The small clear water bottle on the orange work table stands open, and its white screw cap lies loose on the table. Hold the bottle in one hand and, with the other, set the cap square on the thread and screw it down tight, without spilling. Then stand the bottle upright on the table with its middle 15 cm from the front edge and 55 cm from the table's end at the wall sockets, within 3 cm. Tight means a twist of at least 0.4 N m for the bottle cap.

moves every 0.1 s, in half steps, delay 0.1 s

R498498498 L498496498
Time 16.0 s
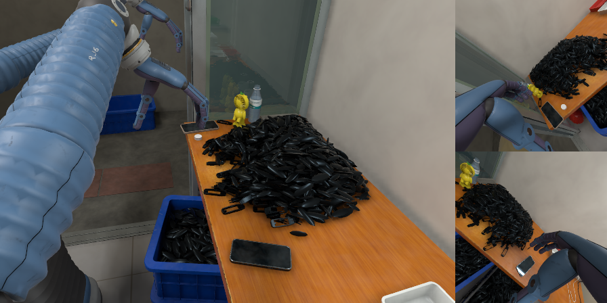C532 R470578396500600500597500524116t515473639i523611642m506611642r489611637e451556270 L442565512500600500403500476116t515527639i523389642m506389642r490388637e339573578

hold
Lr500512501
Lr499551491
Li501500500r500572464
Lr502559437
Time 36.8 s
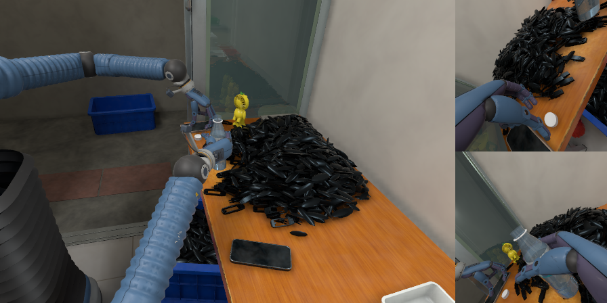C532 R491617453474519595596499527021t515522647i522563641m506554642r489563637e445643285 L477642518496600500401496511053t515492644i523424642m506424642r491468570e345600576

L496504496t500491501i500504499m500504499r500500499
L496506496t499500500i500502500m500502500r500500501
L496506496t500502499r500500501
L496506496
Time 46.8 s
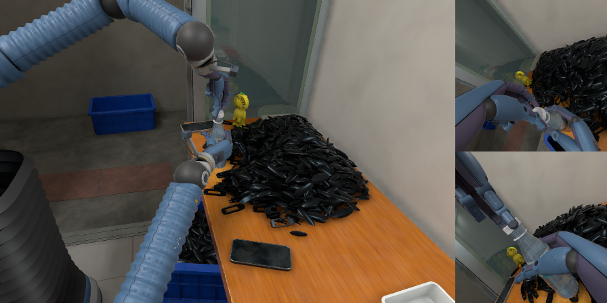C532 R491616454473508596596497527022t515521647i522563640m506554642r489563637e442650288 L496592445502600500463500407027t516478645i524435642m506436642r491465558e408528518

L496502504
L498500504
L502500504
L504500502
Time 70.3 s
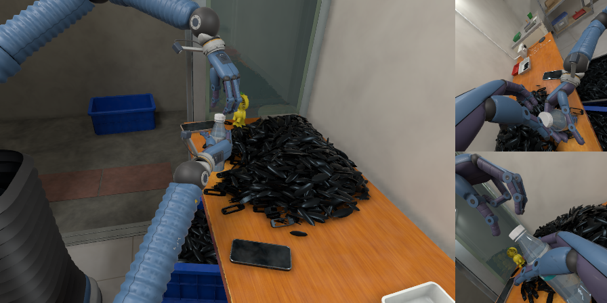C532 R491616454473508596596497527027t515518647i523567642m506555642r489558637e441651288 L498590449500600498436502577046t515488644i524427642m506428641r491469570e385519537

L499514512480512502500t500503500i500499501m500498501
L499514510480512502500
L498518502486510501500
L496524498492506501500t500501499e513540509
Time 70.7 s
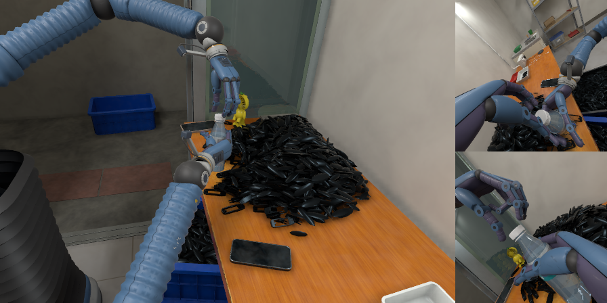C532 R491616454473508596596497527027t515518647i523567642m506555642r489558637e441651288 L498593450498599485442511581048t515490645i524427643m506427642r491469571e386533545

L496516496496502500500e512522501
Le506508499
hold
hold
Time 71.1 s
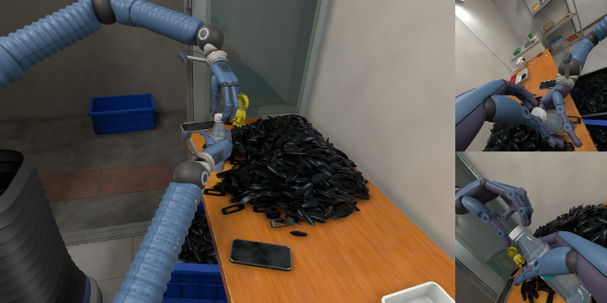C532 R491616454473508596596497527027t515518647i523567642m506555642r489558637e441651288 L498597450497598481444514582049t515491644i524427643m506426642r491469571e386538547

hold
hold
hold
hold
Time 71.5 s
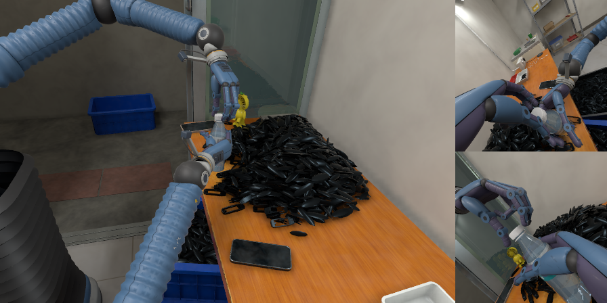C532 R491616454473508596596497527027t515518647i523567642m506555642r489558637e441651288 L498597450497598481444514582049t515490644i524427643m506426642r491469571e386537547

L500496498
hold
hold
hold
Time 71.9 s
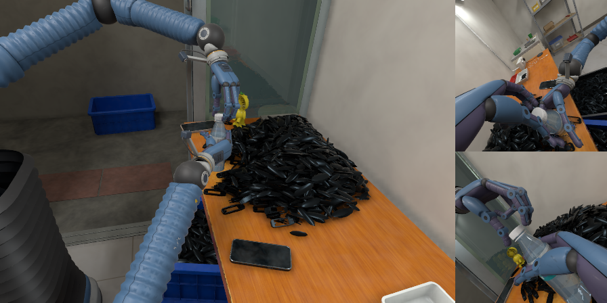C532 R491616454473508596596497527027t515518647i523567642m506555642r489558637e441651288 L499597450497598481444514582049t515490644i524427643m506426642r491469571e387537547

L496496498t500496500i500505499m500504500
Lt500495500i500506499m500505500
Lt500495500i500505500m500505500
Lt500495500i500504500m500505500
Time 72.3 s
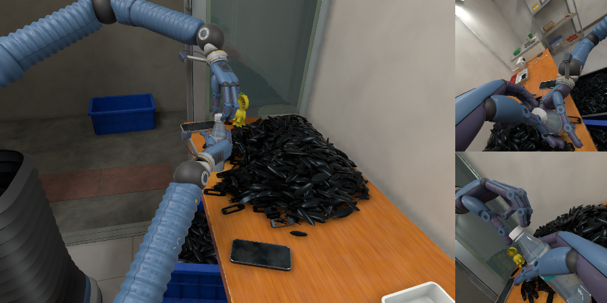C532 R491616454473508596596497527027t515518647i523567642m506555642r489558637e441651288 L498597450497598481444514582039t515486644i524432642m506431642r491469571e387537547

Lt500495500i500504500m500505500
Lt499500500i500505500m500505500
Li500500501m500505500
Lt501482501i499507498m500507497r500499498
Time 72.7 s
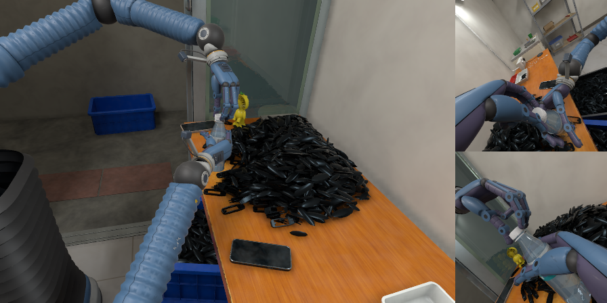C532 R491616454473508596596497527027t515518647i523567642m506555642r489558637e441651288 L498597450497598481444514582032t515482644i524435642m506435642r491469571e387537547

Lt502460497i498514494m499513493r500500496
Lt503457495i498517493m499515492r500500496
Lt503465497i498516494m500515493r500499496
Lt504462496i497519493m500518492r500499496
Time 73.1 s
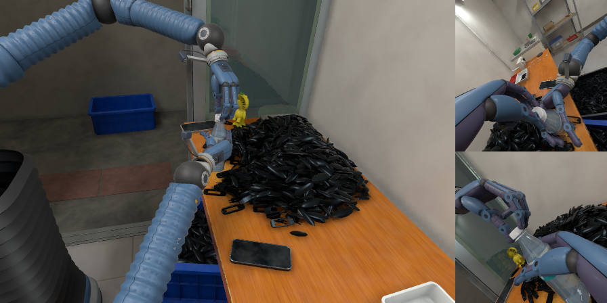C532 R491616454473508596596497527027t515518647i523567641m506555642r489558637e441651288 L498597450497598481444514582027t514477645i524435642m505436642r491468567e386537547

Lt504457494i496521491m500520490r500499496
Lt505452492i496524491m499523489r500499497
Lr500499497
L500496498500506500500i496524490r500499497
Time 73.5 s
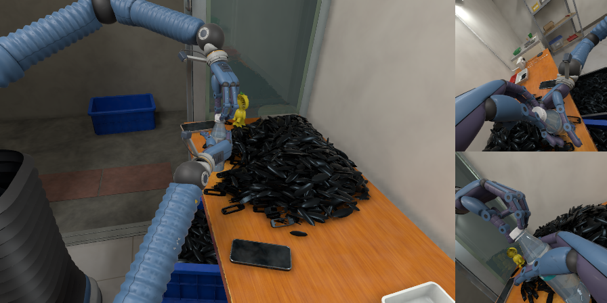C532 R491616454474508596596497527027t515518647i523567641m506555642r489558637e441651288 L498597450497598481444514582026t514476645i525435642m505436642r491467562e386537547

L500498498500514498500r500499497
L500498498498520496500
L500496498499524494500r500498498
L498496498499524494500
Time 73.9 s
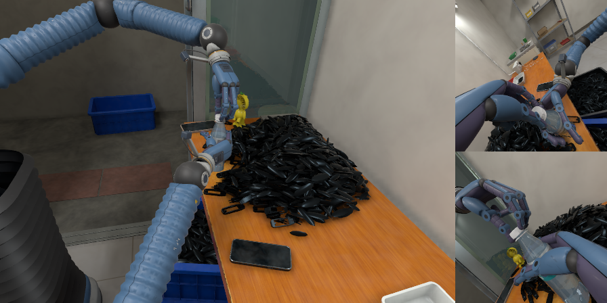C532 R491616454474508596596497527027t515518647i523567641m506554642r489558637e441651288 L499597450497598481453515587025t516475646i524434643m504436642r491466559e388541547

L498496498498524496500
L498498498498524496500t500454491i496526489e525530491
L498498498498526496500
L500496498498526496500
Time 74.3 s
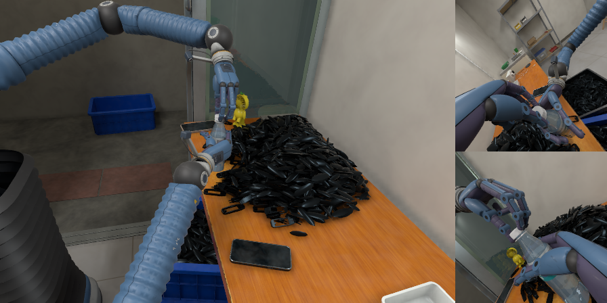C532 R491616454474508596596497526027t514518647i523566641m506554642r489558637e441652288 L499597450497598481469517593024t519474646i523433643m503437642r491464557e391547547

L500496498498524496500t497455490i498528489
L498498498500522496500e523534490
L498496498500516496500t495455490m503521489
L498498498500512498500e517530494
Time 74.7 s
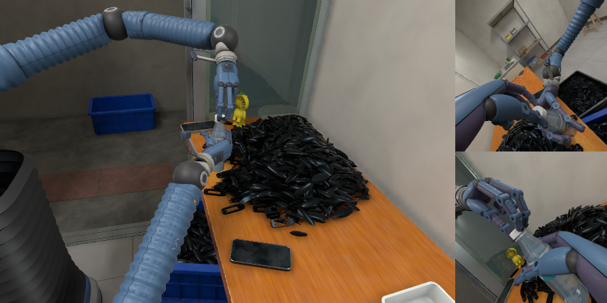C532 R491616454475508596597496526027t514518647i523566641m506554642r489558637e440652289 L499597450497598481482518597024t520475646i524433643m503437642r491464557e395551545

L496498498500510498500t494455491i495527489
L496500498498510500500
Rt505524499i498484496m500497499 L498496498498510500500
L496498498500512500500
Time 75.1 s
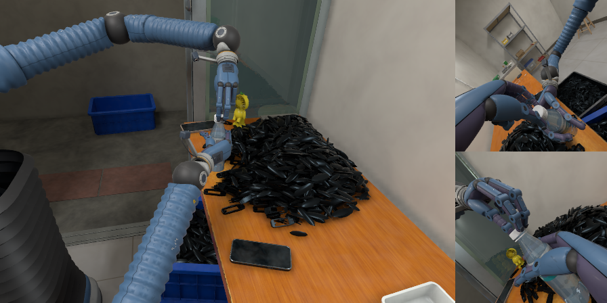C532 R491616454475508597597496525027t514517647i523565641m506554642r489558637e440653289 L499597450497598481489519598025t516475645i524433643m506437642r491464557e396555545

L496498498500512498500m500520490
L496498498500512498500
R498496500500500500500 L498496500500500500500
hold
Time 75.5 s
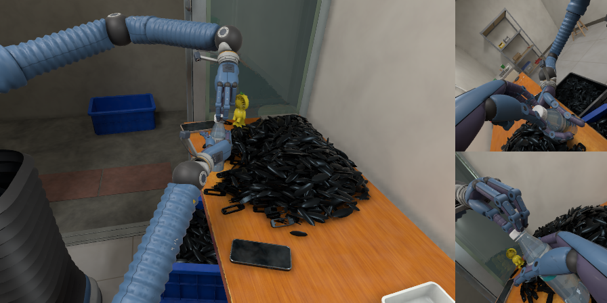C532 R491616454476508597597496525027t515517647i523565641m506554642r489558637e440653289 L499597450498598481495519598025t516475645i524432643m505437642r491464557e397556544

hold
hold
hold
R498496498498496500500 L498498498500510498500
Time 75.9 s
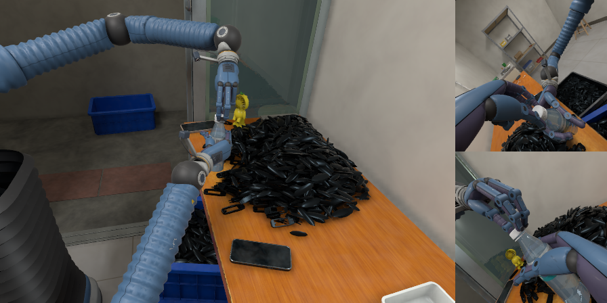C532 R491616454477508597597496524027t515517647i523565641m506554642r489558637e439655290 L499597450498598481492519598025t515475645i524432643m505437643r491464557e397556545

L496496496500516498500t498456492m501521489
L497494492506510499500
R496496500500496500500 L495494487514500497500
L492492483520488498500e506460483
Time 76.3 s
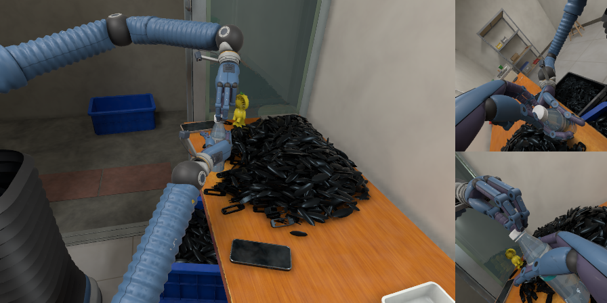C532 R491616454476508597597496524027t514517647i523565641m506554642r489558637e439654289 L500597449498599484497516599016t505470644i524435642m506441641r491464557e398556543

R500494498 L492494481522482498500t515460488i496526491m499517494e500448482
L494492483522480498500t513463488m498522493
L495494485518480498500t512463487i498514496m497524491
L497494494510488497500t511461486i498513495m495528489
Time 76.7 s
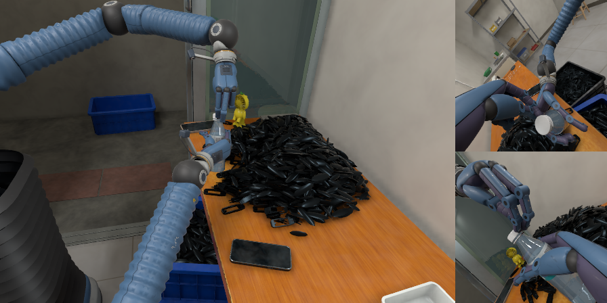C532 R491616454475509596597496526027t515517647i523565641m506554642r489557637e441652289 L499596446500600498487502599000t507452642i521457636m510444640r491464557e398546540

L496494500504496498500i498512495
Lt512459485i496511495m498530487
Lt512457484i496508497m498531486
R498496500500498500500 L498496500t512456484
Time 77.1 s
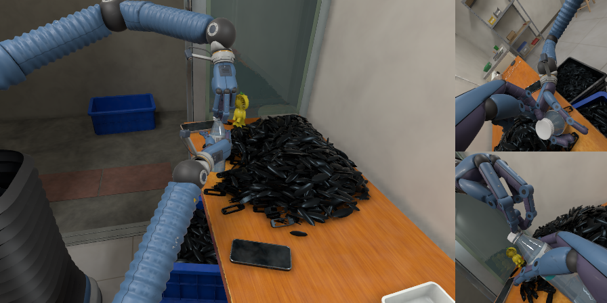C532 R491616455474509596597496526027t515517647i523566641m506554642r489557637e441652289 L498596445501600502482498598000t508454642i522465636m507446642r491464557e398542539

Lt512456484i497510495
Lt514456484
Lt514456483m497528486
Lt513457483i498508495m497527486
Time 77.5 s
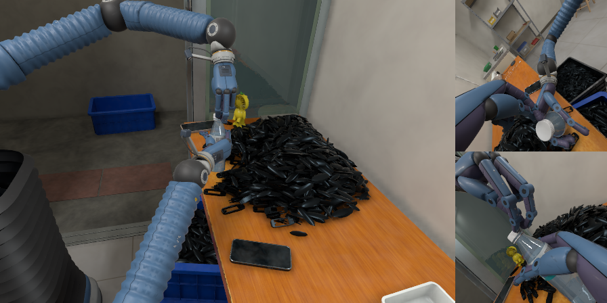C532 R491616455473510596596497527027t515517647i523566641m506554642r489557637e442650289 L498596445501600502482498598000t507455641i520466637m507447643r491464557e398542539

Lt512460484i498507496m496527487
L498496502t511470489i499505498m495525489r500499497
Lt510481493i500503500m494522491
Lt509496497i500501501m492520492r500499497
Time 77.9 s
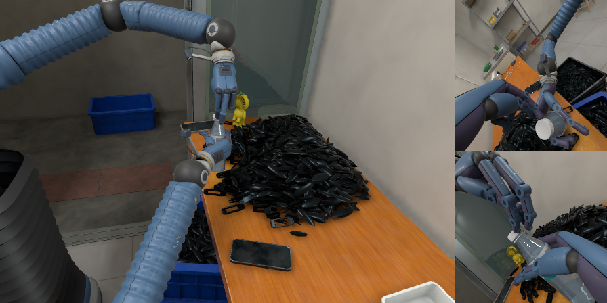C532 R491616455473510596596497527027t515517647i523565641m506554642r489557637e442650289 L498596445501600502482498598000t508444638i521463638m513444646r491464557e398542539

Lt507505498i500497503m493518494r500499498
Rt502524499i498483496 Lt506514500i502495504m498515496
Lt504517500i502497503m501512497r500500502
Li501499502m500511497r500501505
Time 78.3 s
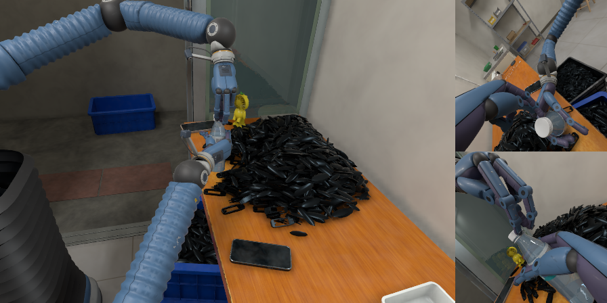C532 R491616455474509596596496527026t515518647i523565641m506554642r489557637e441651289 L498596445501600502481498598000t513444639i524458643m506444649r491463554e398542539

Lt502514499m500511497r500502506
Lt501513499i500501501r500502505
R496494500498502498500 Lt501521500i500496502m499504498r500502505
Li500496502r500502506
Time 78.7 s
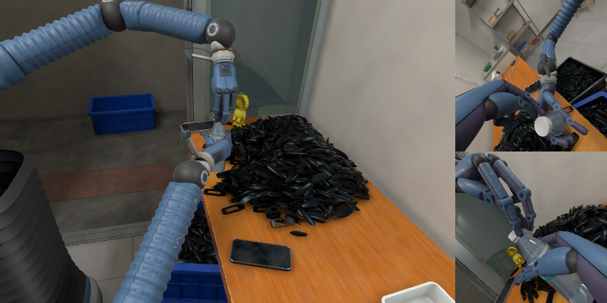C532 R491616455474509596596496527026t514518647i523565641m506554642r489557637e441651288 L498596445501600502481498598000t513446639i526456645m506446650r491466561e397542539

R498496500 Lt501520500r500502506
R500496500500500500500 Li500499501r500501505
Lt500517499r500501504
hold
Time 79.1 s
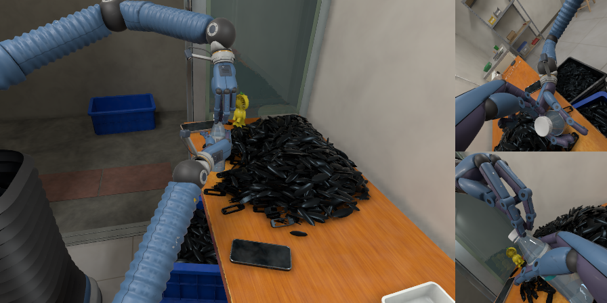C532 R491616455474509596596496526026t514519647i523565641m506554642r489557637e441652289 L498596445501600502481498598000t514450640i527452647m505447649r491468568e397542539

Li500501500
hold
Li499501500
Li499501500
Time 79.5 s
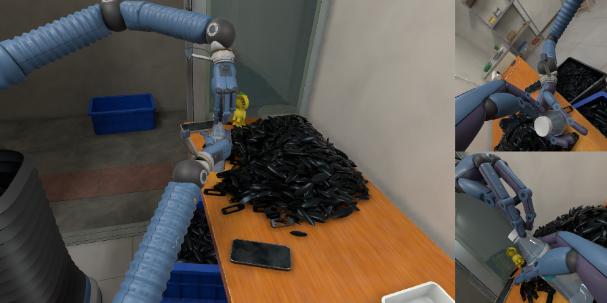C532 R491616455474509596596496526026t514519647i523565641m506554642r489557637e441652289 L498596445501600502481498598000t514451641i528450648m505448649r491469570e397542539

Li499501500
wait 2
L499478492t499518499i501497501m500500499
L499458486t499530499i501488501m500488500
L499446490t499544498i501477502m501472502e508484485
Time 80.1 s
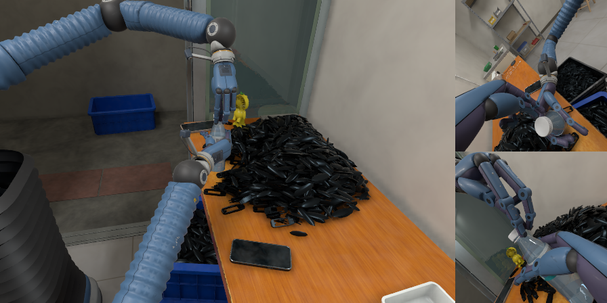C532 R491616455474509596596496526026t514519647i523565641m506554642r489557637e441652289 L498596445501600502481498598000t514451641i528449649m505448649r491469570e398542539

R496496498 L496446502t499544496i499474498m501471499e503482488
L494452517t499533496i498486496m501484496e496488498
R498496500 L491464527t499521496i497491495m500496495
L494478521t499514497i498497497
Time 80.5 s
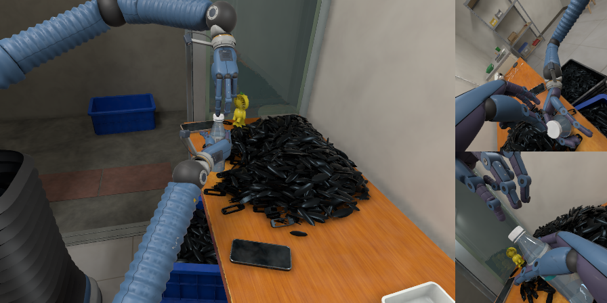C532 R491616454474509596596496526026t514519647i523565641m506554642r489557637e441652289 L498585445501600503481498598049t515485644i527423648m506418647r491469570e397537538

Lt499509497i498498498m500501498
Lt500506498i499500498
hold
Li499500499m500501499
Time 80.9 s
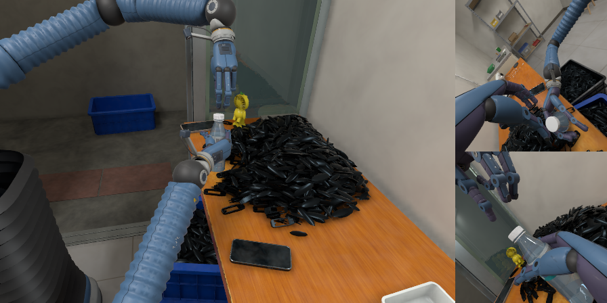C532 R491616455474509596596496526026t514519647i523565641m506554642r489557637e441652289 L498583448501600502481498598058t515493644i525420644m506419644r491469570e395537539

R503496490 Lt500504499i499501499
R513496473
R525494450500502500500
R535494429500504498500 Lt500502500
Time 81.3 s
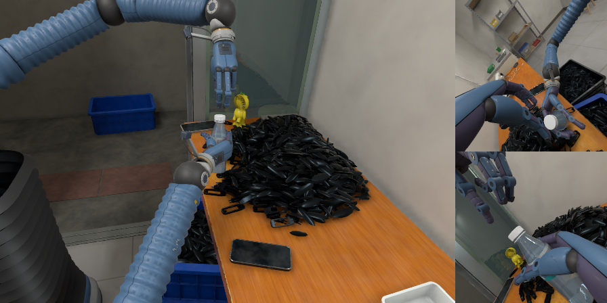C532 R492616452474509596597496526026t514518647i523565641m506554642r489557637e441650286 L498583448501600502481498598059t515494644i524421643m506420643r491469570e395537539

R541496412502512498500e477484435
R544496404504520496500t504523498
R544496404506526497500
R546496404508528497500 L498496500
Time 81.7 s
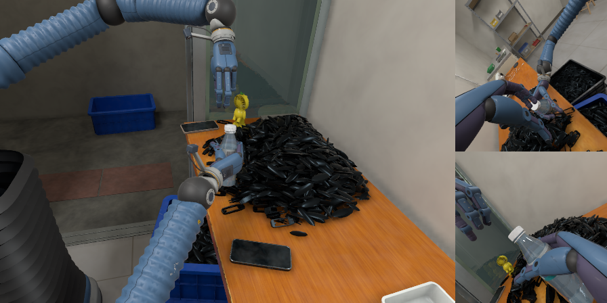C532 R501616435483507598598495518027t515518647i523565641m506554642r489557637e435649274 L498582448501600502481498598061t515496643i524421643m506420643r491469570e395537539

R546496404509528495500
R546494406509528495500e439558488
R546494406508528497500e442558496
R546494406508530497500e443558504
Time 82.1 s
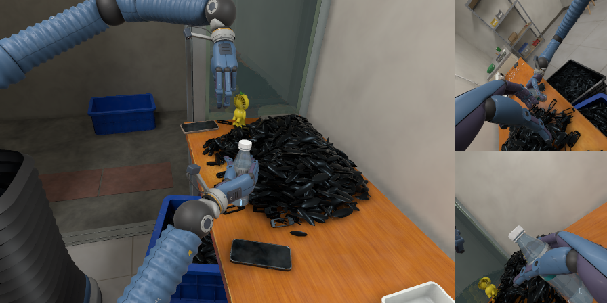C532 R512615414503502600600491497029t515516646i523566641m506554642r489557637e422661269 L498582448501600502481498598061t515496643i524421643m506420643r491469570e395537539

R546496406508530497500
R546494406509528495500
R546496406509528495500
R546496408508530497500
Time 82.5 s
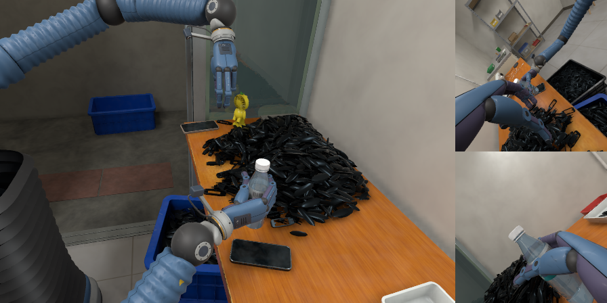C532 R523615394523496597597490477029t515516646i523566641m506554642r489557637e410672269 L498582448501600502481498598061t515496643i524421643m506420643r491469570e395537539

R546496408508530497500t503525499i498484496e461552542
R548494408508530497500e469546543
R548498408508528497500i498482495e474540541
R548508410506524497500e478532536
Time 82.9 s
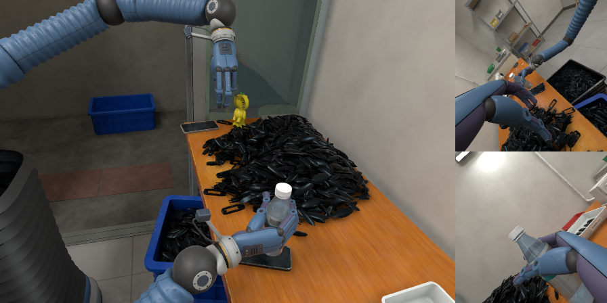C532 R534614373542489590590489457029t515516646i523566641m506554642r489557637e402682275 L498582448501600502481498598061t515496643i524421643m506420643r491469570e395537539

R547520412504518496500e482518516
R543532418502512498500e487502491
R537540429502506500500e491492475
R532536441e497486470
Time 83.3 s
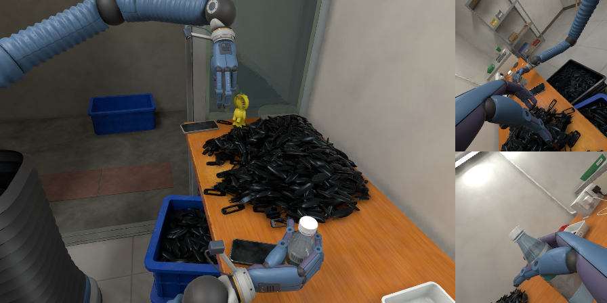C532 R544619354553485583583489445028t515516646i523565641m506554642r489557637e398685277 L498582448501600502481498598061t515496643i524421643m506420643r491469570e395537539

R525528454e499486474
R517520468e500490480
R508510481e501492488
Re502498496
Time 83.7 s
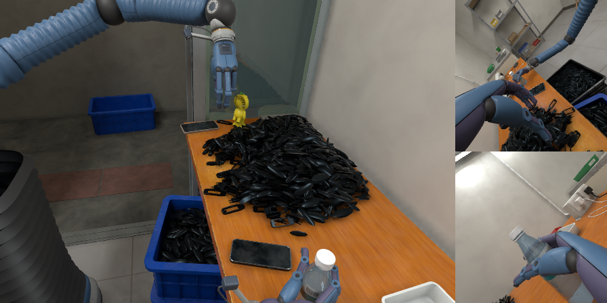C532 R550626343554484583583490445028t515516646i523565641m506554642r489557637e397682271 L498582448501600503481498598061t515496643i524421643m506420643r491469570e395537539

hold
R498494502
hold
hold
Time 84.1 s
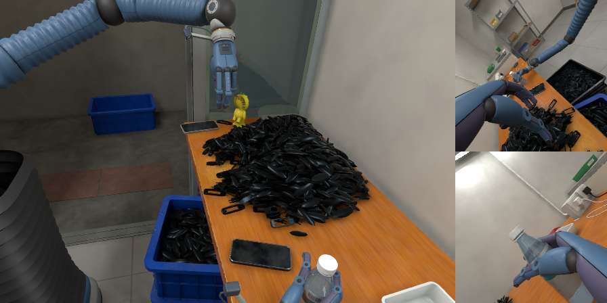C532 R551627342554485583582490444028t515516646i523565641m506554642r489557637e397682270 L498582448501600502481498598061t515496643i524421643m506420643r491469570e395537539

hold
R498498502
R498500502
R498502502
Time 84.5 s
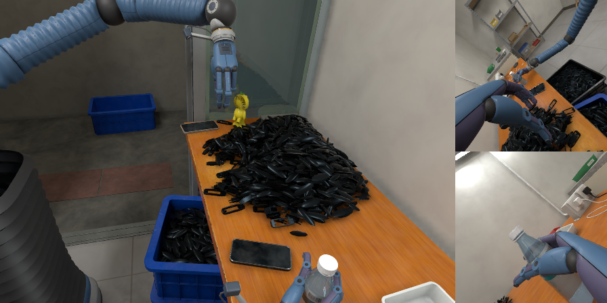C532 R551627342554485583582490444028t515516646i523565641m506554642r489557637e397682270 L498582448501600503481498598061t515496643i524421643m506420643r491469570e395537539

R498502502
R498502502
R498502502
R498500500
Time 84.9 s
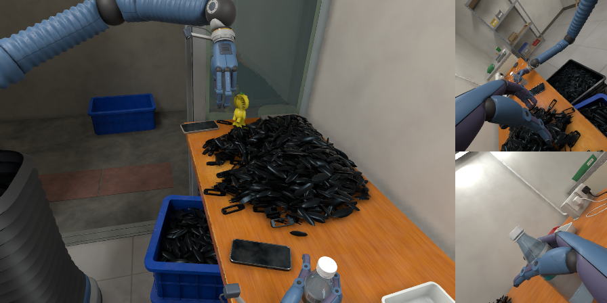C532 R551629342554485583582490444028t515516646i523565641m506554642r489557637e396683271 L498582448501600503481498598061t515496643i524421643m506420643r491469570e395537539

R498500500
R498500502
R498502502t502525499i498484496
R498494502
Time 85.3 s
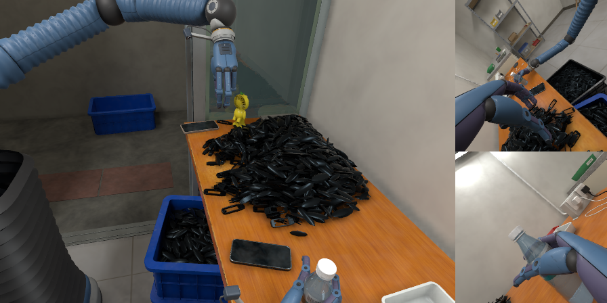C532 R551630342554485583582489444029t515516646i523565641m506554642r489557637e396683271 L498582448501600503481498598061t515496643i524421643m506420643r491469570e395537539

R498494500
hold
hold
hold
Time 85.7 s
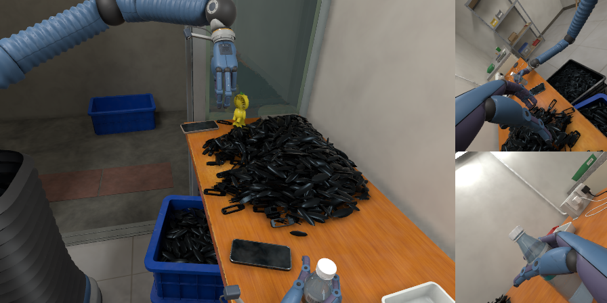C532 R551630342554485583582490444029t515516646i523565641m506554642r489557637e396683271 L498583448501600503481498598061t515496643i524421643m506420643r491469570e395537539

hold
Rt502520500i498486497m500498500
Rt501507500i499495499m500499500
Rt500499500i500501500m500500499r500501500
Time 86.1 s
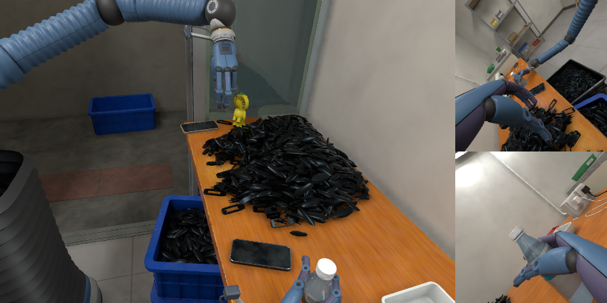C532 R551630342554485583582490444028t515516646i523565641m506554642r489557637e396683271 L498582448501600503481498598061t515496643i524421643m506420643r491469570e395537539

Rm500500499
Rt500501500m500501500r500501500
Rt500501500i500499500m500502500r500502500
R498496502t500499500i500501500m500503500r500503500
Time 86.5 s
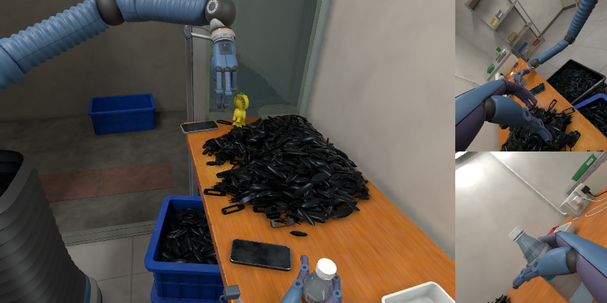C532 R551630342554485583582490444034t515513646i523568641m506555642r489558637e396683271 L498582448501600503481498598061t515496643i524421643m506420643r491469570e395537539

Rt500493499i500506500m500509500r500508500
Rt500486497i500512500m500514500r500514500
Rt500483496i499515501m500518501r501516501
Rt500486497i499512501m500520501r501517501
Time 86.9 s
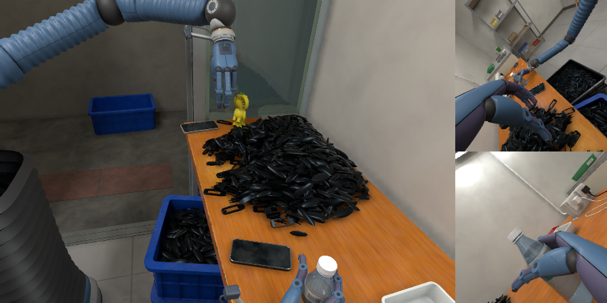C532 R551630342554485583582490444049t515505645i524575641m506565642r489567637e396683271 L498582448501600502481498598061t515496643i524421643m506420643r491469570e395537539

Rt500490500i500509500m500518500r500516500
Rt500490499i500509500m500514499r500514500
Rt500489498i500510500m500512499r500512500
Rt500489498i500510500m500511500r500511500
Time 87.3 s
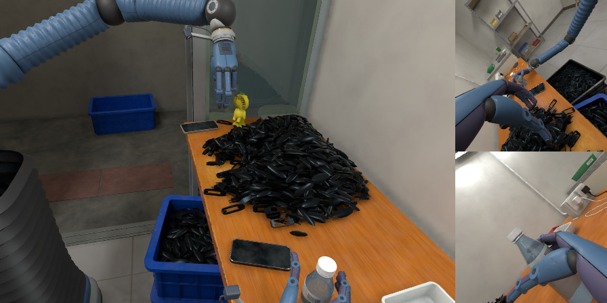C532 R551630342554485583582490444085t515489643i523590642m506589642r489589637e396683271 L498582448501600503481498598061t515496643i524421643m506420643r491469570e395537539

Rt501490498i500510500m500511500r500511500
Rt501491498i500510500m500510500r500511500
Ri500506500
Rt500498499
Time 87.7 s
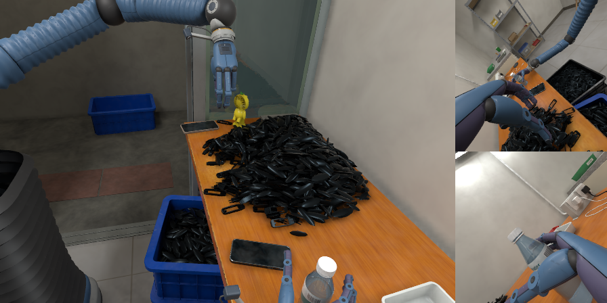C532 R551630342554485583582490444109t515477640i523602642m506601642r489602638e396683271 L498582448501600503481498598061t515496643i524421643m506420643r491469570e395537539

Rt500501500
R496494500
R491492487t500502501
R485490470
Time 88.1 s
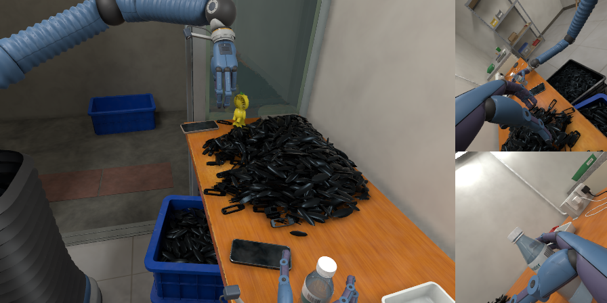C532 R550630342554485583582490444116t516475639i523606642m506606642r489607638e396683271 L498582448501600503481498598061t515496643i524421643m506420643r491469570e395537539

R475486447t500502501
R467482432
R462472424
R461458428
